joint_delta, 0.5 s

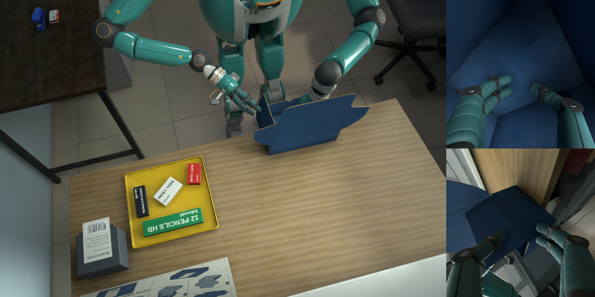R joints 35 65 -60 128 2 -29 -102, 422 -105 864, 64 61 -47, -55 -6 -83, 51, tips 0 -35 146, 12 33 146, -12 34 146. L joints 55 25 -43 85 52 -87 -78, 499 42 801, 12 -21 -97, 67 74 -7, 29, tips 0 23 144, 12 -23 147, -12 -23 147. Torso joints 481. Base. Camera 1038 -294 1774, -48 5 -88, 22 97 -6

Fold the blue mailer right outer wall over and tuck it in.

R714500349507681387347500t500500500i500500500m500499501 L494496497481499515489520t500516504i500492502m500500500
